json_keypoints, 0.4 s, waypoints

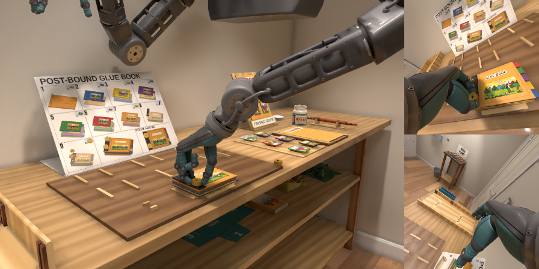R 506 -214 432, 0 0 -100, 100 0 0, 96, tips 15 -12 123, 21 106 124, 4 106 125, -13 107 122. L 381 108 50, 1 0 -100, -29 96 0, 16, tips 18 -31 124, 23 -62 125, 6 -63 125, -10 -42 57. Base. Camera 883 596 333, -71 -67 -24, -69 73 0
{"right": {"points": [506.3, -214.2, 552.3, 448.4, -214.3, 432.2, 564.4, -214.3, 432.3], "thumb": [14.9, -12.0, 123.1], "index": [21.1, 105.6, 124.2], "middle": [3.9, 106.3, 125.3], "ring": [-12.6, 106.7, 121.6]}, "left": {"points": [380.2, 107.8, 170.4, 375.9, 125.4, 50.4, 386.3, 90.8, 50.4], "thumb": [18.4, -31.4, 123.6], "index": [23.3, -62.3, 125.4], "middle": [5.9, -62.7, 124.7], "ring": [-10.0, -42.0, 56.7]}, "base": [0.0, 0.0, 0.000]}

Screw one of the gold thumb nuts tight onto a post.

{"right": {"points": [506.2, -214.4, 552.0, 448.2, -214.5, 432.0, 564.2, -214.4, 432.0]}, "left": {"points": [381.5, 109.1, 170.5, 384.8, 118.8, 50.4, 378.7, 98.6, 50.5], "thumb": [13.8, -53.6, 115.6], "index": [22.3, -50.0, 121.3], "middle": [5.9, -53.8, 120.7], "ring": [-9.9, -42.9, 55.8]}, "base": [-0.1, 0.0, 0.000]}
